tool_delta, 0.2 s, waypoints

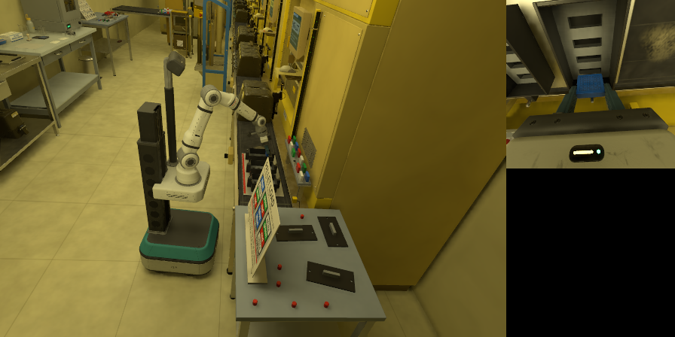R 201 991 1696, 37 93 2, -6 0 100, 50. Base. Camera 1048, 6 56 83, 99 -10 0

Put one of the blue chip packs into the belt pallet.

R503500506500500500490 B500500500
